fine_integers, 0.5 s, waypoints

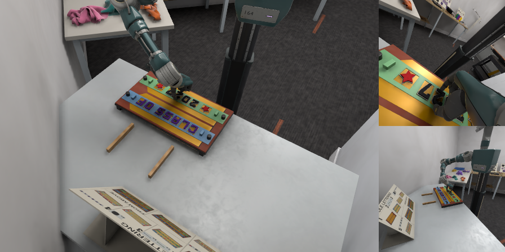R 261 -246 19, 1 -1 -100, -94 35 -1, 23, tips 15 20 124, 15 73 125, 6 45 63, -10 43 56, -22 41 51. Base. Camera 1084 -85 886, -60 -7 -79, -20 98 6
26091,-24621,1906,-17922,25796,-163,2334,1495,2026,12422,1503,7259,12503,631,4459,6305,-1009,4308,5596,-2169,4138,5072,0,0,0

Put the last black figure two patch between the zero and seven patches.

26094,-24621,1912,-17922,25795,-165,2958,1488,1553,12430,1516,7732,12515,632,4466,6305,-1022,4334,5574,-2129,4139,5072,1,-3,0
